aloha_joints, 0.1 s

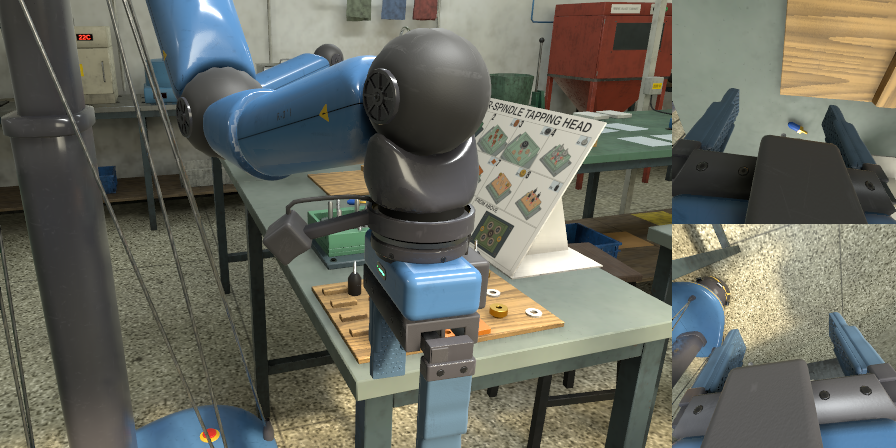R joints 70 27 79 0 -106 -70, 259 -701 154, 0 0 -100, 0 -100 0, 94. L joints 22 5 103 0 -108 66, 432 359 116, 0 0 -100, 100 -2 0, 94. Torso joints 770. Base. Camera 125 -1030 415, 22 92 -33, 97 -23 0
[0.391, 0.084, 1.803, -0.002, -1.888, 1.161, 1.00, 1.217, 0.475, 1.373, -0.001, -1.849, -1.218, 1.00, 0.770, 0.000, 0.000, 0.000]

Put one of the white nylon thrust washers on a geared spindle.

[0.394, 0.087, 1.797, -0.001, -1.886, 1.158, 1.00, 1.216, 0.471, 1.381, -0.001, -1.852, -1.216, 1.00, 0.770, 0.000, 0.001, -0.001]
